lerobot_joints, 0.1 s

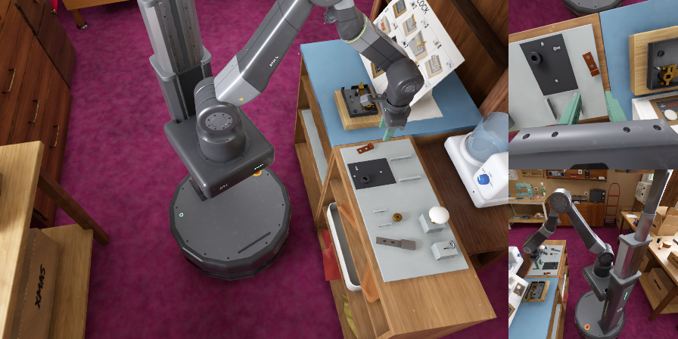R joints -66 44 88 0 46 7, 321 436 103, 1 3 -100, -86 52 1, 40. Torso joints 402. Base. Camera 714 -268 1044, -46 26 -85, 55 84 -4
{"j1.pos": -66.4, "j2.pos": 44.1, "j3.pos": 88.3, "j4.pos": 0.1, "j5.pos": 45.9, "j6.pos": 7.4, "grip.pos": 36, "t1.pos": 402.5, "forward.pos": 0.0, "left.pos": 0.0, "turn_left.pos": 0.0}

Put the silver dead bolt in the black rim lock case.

{"j1.pos": -60.4, "j2.pos": 44.7, "j3.pos": 87.0, "j4.pos": 0.1, "j5.pos": 46.8, "j6.pos": 3.4, "grip.pos": 36, "t1.pos": 402.5, "forward.pos": 0.0, "left.pos": 0.0, "turn_left.pos": 0.0}
